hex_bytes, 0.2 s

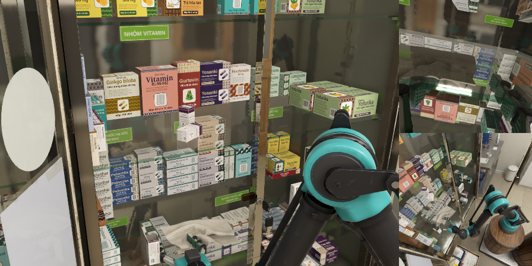R -69 639 897, -36 3 93, -93 -4 -36, 88. Camera 654, 0 33 94, 100 0 0

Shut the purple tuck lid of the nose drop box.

80481F80C8008008003FF
